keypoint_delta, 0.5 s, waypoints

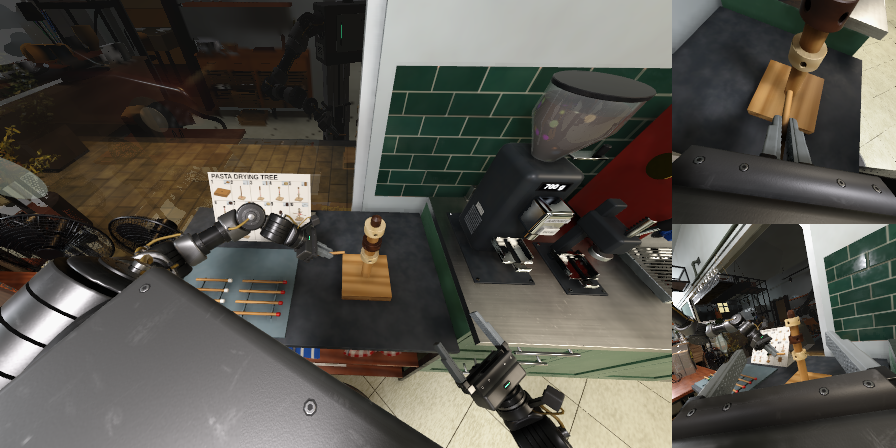R 267 518 144, -52 -24 82, 85 0 53, 110. L -25 641 432, 70 71 7, 10 0 -100, 9. Base. Camera 1611, 0 75 66, 100 0 0

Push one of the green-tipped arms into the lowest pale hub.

R500500500 L539495509498500488505500471 B500500500
